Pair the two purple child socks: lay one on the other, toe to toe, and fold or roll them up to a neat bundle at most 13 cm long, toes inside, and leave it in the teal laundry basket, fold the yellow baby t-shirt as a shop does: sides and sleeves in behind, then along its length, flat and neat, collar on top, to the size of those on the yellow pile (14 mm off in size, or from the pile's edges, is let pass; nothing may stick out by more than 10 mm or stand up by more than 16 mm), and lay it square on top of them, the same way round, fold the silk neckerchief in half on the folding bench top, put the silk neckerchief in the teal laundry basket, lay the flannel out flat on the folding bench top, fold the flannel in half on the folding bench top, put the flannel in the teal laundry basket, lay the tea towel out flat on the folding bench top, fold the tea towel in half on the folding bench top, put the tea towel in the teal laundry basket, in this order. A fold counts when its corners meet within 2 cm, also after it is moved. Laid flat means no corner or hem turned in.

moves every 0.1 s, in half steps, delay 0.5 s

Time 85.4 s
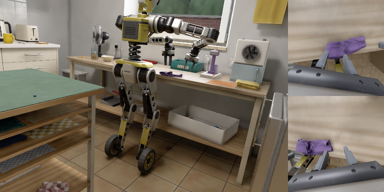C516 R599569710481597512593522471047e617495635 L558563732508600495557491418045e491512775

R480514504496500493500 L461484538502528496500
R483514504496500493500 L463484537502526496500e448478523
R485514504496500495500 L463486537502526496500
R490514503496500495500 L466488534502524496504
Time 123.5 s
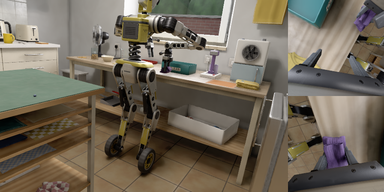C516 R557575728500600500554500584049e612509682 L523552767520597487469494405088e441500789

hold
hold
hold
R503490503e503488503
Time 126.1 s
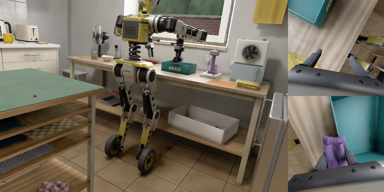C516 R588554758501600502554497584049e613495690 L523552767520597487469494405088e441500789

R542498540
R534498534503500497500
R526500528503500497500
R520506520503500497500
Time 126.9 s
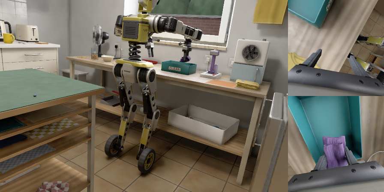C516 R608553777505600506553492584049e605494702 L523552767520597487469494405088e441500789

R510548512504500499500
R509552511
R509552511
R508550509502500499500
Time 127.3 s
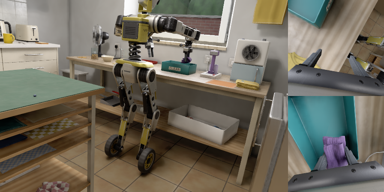C516 R611559781506599509553489584049e602496704 L523552767520597487469494405088e441500789

R506548508503500497500
R506544508
R505536506
R501526504
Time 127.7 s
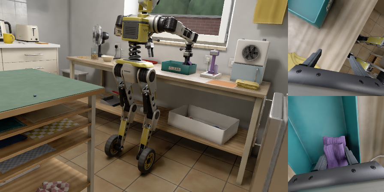C516 R613570783506599510553488584049e598501707 L523552767520597487469494405088e441500789

R501516502
R501508502
hold
hold
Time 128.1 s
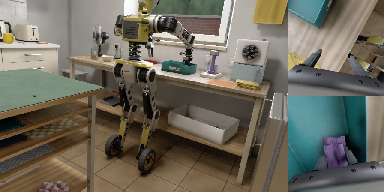C516 R614578784507599511553487584049e592505711 L523552767520597487469494405088e441500789

hold
R502500499
hold
hold
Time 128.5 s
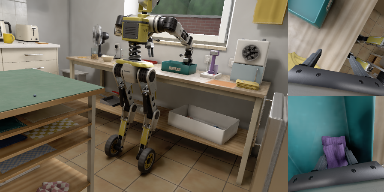C516 R614581785507599511553487584049e590506712 L523552767520597487469494405088e441500789

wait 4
R500500500500500500508
hold
hold
hold
R500500500500500500509
hold
R499500498500500500509
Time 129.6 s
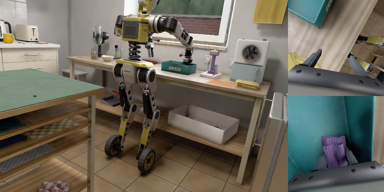C516 R615581785507599511553487584057e590506712 L523552767520597487469494405088e441500789

hold
R499500498500500500505
R499498498
R497498497
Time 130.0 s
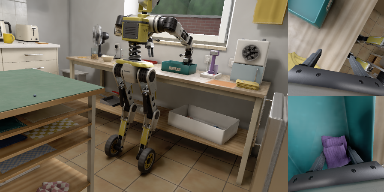C516 R615581785507599511553487584066e590506712 L523552767520597487469494405088e441500789

R499494498
R499488498
R499478498e519484489
R497468497500500500503
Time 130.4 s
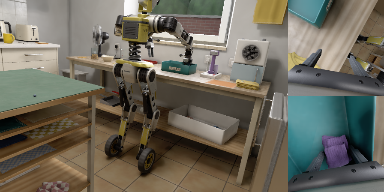C516 R614580785507599511553486584080e591506711 L523552767520597487469494405088e441500789

R497460497
R497454497500500500500
R497452497
R497452497
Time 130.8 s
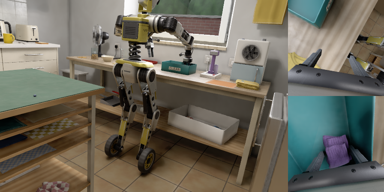C516 R614578784507599511553486584080e594505710 L523552767520597487469494405088e441500789

R495454497
R495456497
R495460494
R494462492498500501497
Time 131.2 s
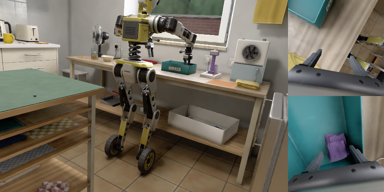C516 R613570783508599512553486584083e599500707 L523552767520597487469494405088e441500789

R490462488
R486460486497500503495
R486460483e513478491
R484460485497500503497e512476490
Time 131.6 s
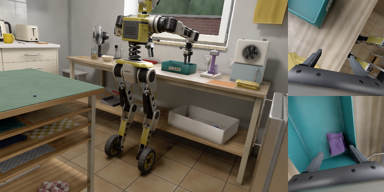C516 R612559782508599512553486584083e602496705 L523552767520597487469494405088e441500789

R484462482496500501500
R484466482494500502497
R487470485
R488474486497500503500
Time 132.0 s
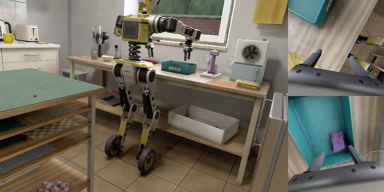C516 R610551780506599510553488584077e605493702 L523552767520597487469494405088e441500789

R489482491497500503500
R492488494
R496494495
hold
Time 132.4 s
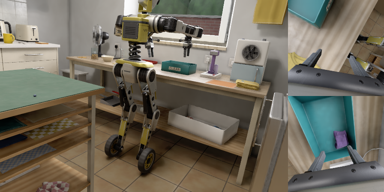C516 R607543776505600507553491584071e607489700 L523552767520597487469494405088e441500789

hold
R495498497501506502497 L500494506503502500500
R487496490503514503500 L498486513504504502494
R481494484504520502500 L497480518505506503500
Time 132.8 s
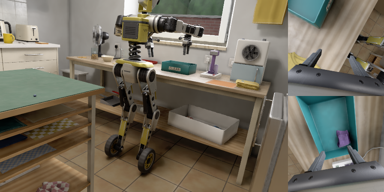C516 R605540774504600506553493584071e608488699 L523552767520597487469494405088e441500789

R479492481505524503497 L495478522507508505492
R475490477505530503500 L496474527510508505500
R471490475507532505497 L496470529510508505494
R471488475507532505500 L495470531510510505500
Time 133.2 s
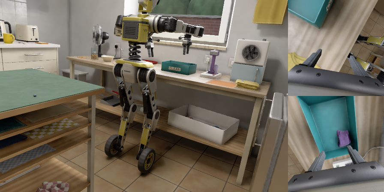C516 R604539774504600507556492582068e609488698 L523551768520597488468495405088e441499789

R471488475507534505500e513496476 L496470532511510507495
R470490473507534505500e513492476 L496470532511510507500
R470488473506534508495e512496477 L496470529508510506494
R470486473506534508500e510502478 L496470529508508506500e508476504
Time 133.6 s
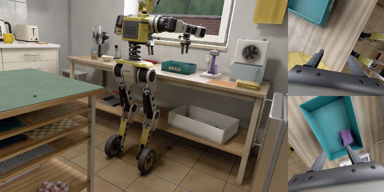C516 R599537769503599510572491569062e612489692 L522546773516598492463499407070e442496790

R468488475506534508497 L496472529508508506495e508474504
R470490473506534508500 L495474528508510506500
R470490473506534508500 L495476525508508506497
R472488476506532508500 L495476522507506505500
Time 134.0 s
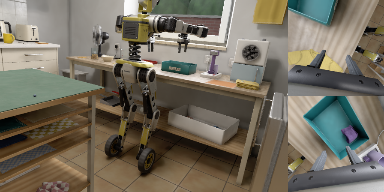C516 R592535763503599515587490549057e615488687 L521540780512599499456504410059e444492791

R473490478505528509497 L497482518505506503500
R479492481504524507500 L499488514504504502500
R481494484502520506500 L499492508
R487496490503514503500 L501496504501502502500
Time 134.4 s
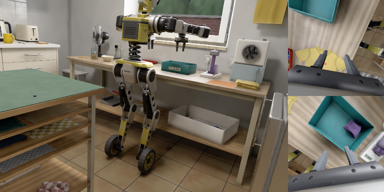C516 R586532758502598520597493525054e616489683 L520533786507600504450507414051e445487792

R492498494501508502500
R497498497
hold
hold
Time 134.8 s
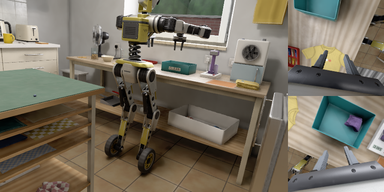C516 R580530753501597523600498505051e617489680 L520530790505600507447509416051e446485792

hold
B500500498
B499500494
B497500487
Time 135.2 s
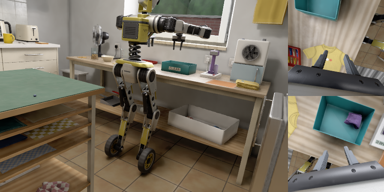C516 R579529752501597524600499499051e617489680 L520530790505600507446509416051e446485792

B496500479
B494500472
R502500499500502500500 B493500465
R500500497 B492500459
L502500499 B491501453
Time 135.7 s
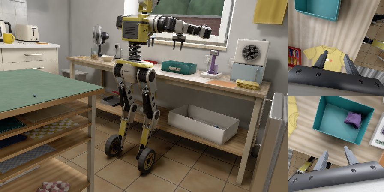C516 R580530750502597524600499498051e617489677 L522530789505600507444509417051e448485792

L502500499 B489501447
B488501441
B487500436
B487501432
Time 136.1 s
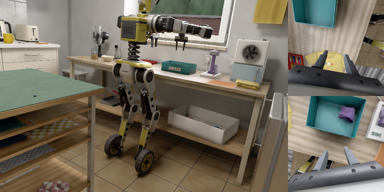C516 R585529739504597523599499487051e615489662 L531530783505600507436509423051e458485794

B486501428
R500500500 L500500500 B485501424
B484501421
B484501419
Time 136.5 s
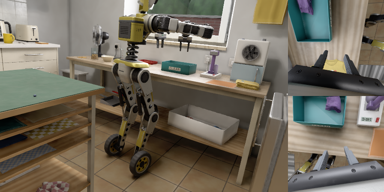C516 R592529718508597522595499470051e607489638 L546530771506600506424509435051e476485794

L500500500 B484501417
B483501416
B483502415
R499500498 B483502415
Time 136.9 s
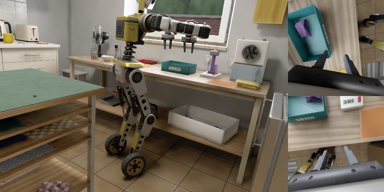C516 R594530690513597520586499449051e591489608 L562530752508600504411509454051e499485790

B483501416
B484501418
B484501420
B485501422
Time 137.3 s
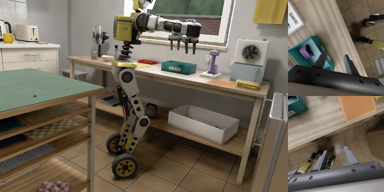C516 R589530658518597516570499429051e566489580 L574530727508600502403509478051e523485780

B485501424
B486501428
B486501433
B487501438
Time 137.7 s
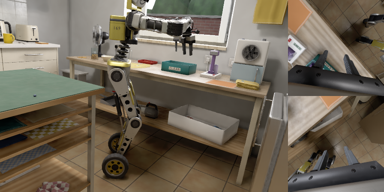C516 R577530630521597511551499414051e535489560 L579530700509600500400509503051e543485764

R501500502 B489501442
B490500448
L501500502 B491500454
B492500460
